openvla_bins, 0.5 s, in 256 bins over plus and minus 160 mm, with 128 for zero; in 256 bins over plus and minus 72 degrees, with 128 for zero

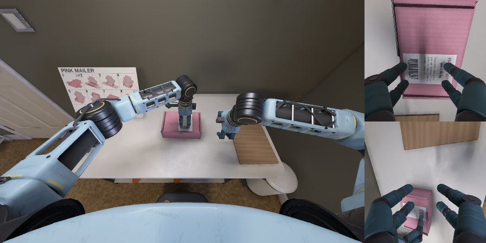R 178 24 532, 2 26 97, -4 97 -26, 42, tips 18 -29 132, 19 29 131, -19 29 131, -19 -29 131. L 14 -10 650, 0 56 83, 2 -83 56, 64, tips 19 40 131, 19 -40 131, -19 -40 131, -19 40 131. Base. Head 0 55. Camera 636, 0 -57 -82

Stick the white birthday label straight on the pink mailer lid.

128 128 128 128 128 128 94 128 128 128 128 128 128 128 128 128 128 128 128 87 147 64 140 128 128 147 128 128 128 128 128 128 128 128 128 128 128 128 128 128 128 128 128
